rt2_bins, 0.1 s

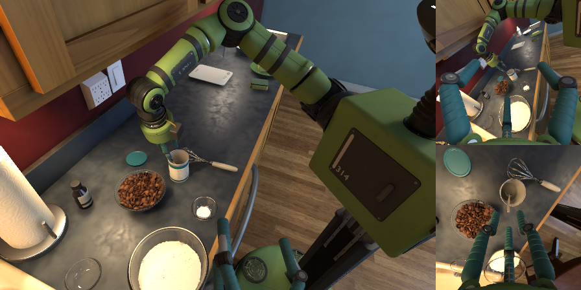R 455 -352 1097, -20 -18 -96, -93 -26 24, 35. L 449 48 1300, -33 -94 -7, -94 33 0, 102. Camera 557 161 1617, -33 -64 -69, -92 39 7

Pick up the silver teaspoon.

0 128 127 125 128 128 128 167 128 128 128 128 128 128 0
